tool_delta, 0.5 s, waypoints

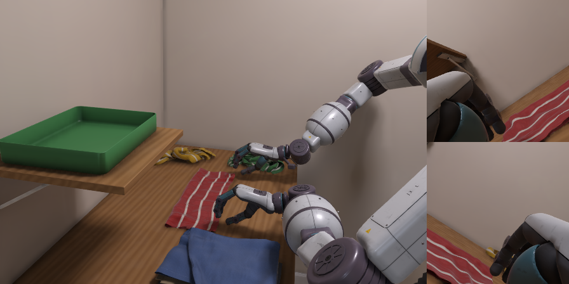R 138 613 1422, -63 76 15, -74 -65 18, 20, tips 22 37 153, 30 78 155, 6 78 154. L 64 616 1040, -63 77 11, 75 64 -18, 20, tips 21 -38 153, 30 -78 154, 6 -78 154. Base. Camera 669, 1 33 94, 100 -4 0

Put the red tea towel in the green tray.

R496507489505496504519t500490500i500510500m500510500 L508494490495505509527t500514500i500485500m500485500 B500500500
